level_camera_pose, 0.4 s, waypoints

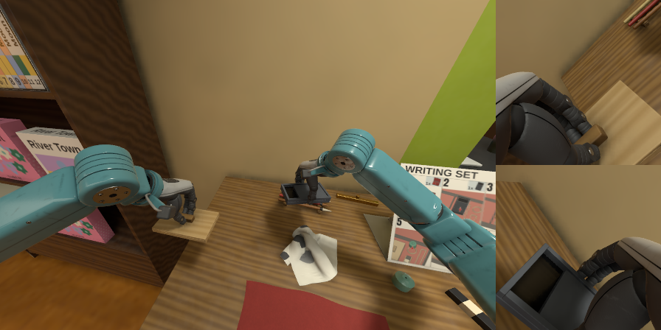R 180 343 402, 0 100 1, -10 -1 99, 69, tips 15 5 124, 22 89 125, 5 90 125. L -160 332 294, 0 100 1, -26 1 -97, 10, tips 16 -33 124, 22 -58 125, 5 -58 125. Base. Head -14 32. Camera 1317, 0 52 85, 100 0 0
R545586351500600501490499599069t500500500i500500500m500500500 L460583323500600501474501403010t500500500i500500500m500500500 B500500500 E500500

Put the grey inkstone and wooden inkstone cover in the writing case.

R556584340500600501515499599054t501524498i499486500m500490499 L451581315500600500465500406000t502477491i499514495m500508497
